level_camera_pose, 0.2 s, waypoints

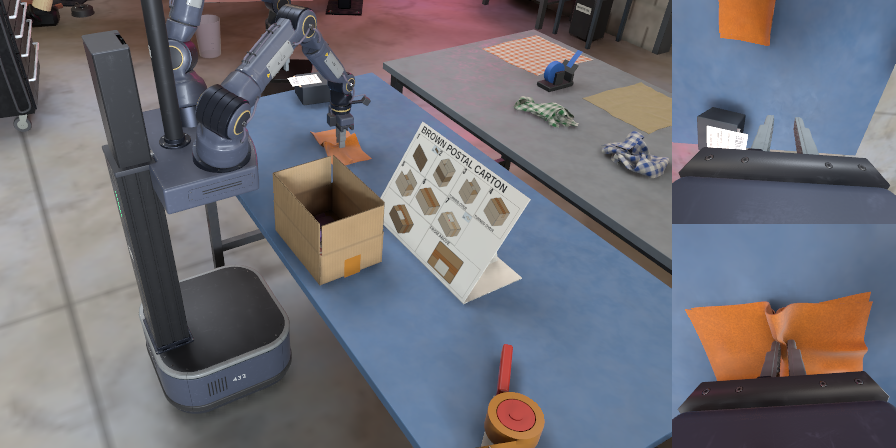R 24 1068 1835, 1 100 0, 38 0 -92, 10. L -181 871 2000, 0 100 0, -88 0 -47, 29. Base. Camera 1083, 0 61 79, 100 -1 0
R506767709501600500538500408010 L455718750500600500412500453029 B500500500

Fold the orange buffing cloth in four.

R506764709500600500539500408008 B501500500
